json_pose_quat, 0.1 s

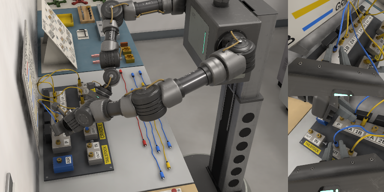R 618 80 89, 58 48 -66, 64 -77 0, 21. L 746 91 84, 37 -65 -66, -87 -50 0, 21. Base. Camera 686 1341 1135, -19 -78 -59, -97 23 1
{"right": {"position": [0.618, 0.080, 0.089], "rotation": [0.140, -0.857, -0.311, -0.387], "gripper": 0.021}, "left": {"position": [0.746, 0.091, 0.084], "rotation": [0.206, 0.788, -0.457, 0.356], "gripper": 0.021}, "base": [0.000, 0.000, 0.000]}

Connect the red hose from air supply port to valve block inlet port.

{"right": {"position": [0.606, 0.063, 0.137], "rotation": [0.132, -0.859, -0.319, -0.377]}, "left": {"position": [0.736, 0.098, 0.125], "rotation": [0.203, 0.788, -0.463, 0.352]}}
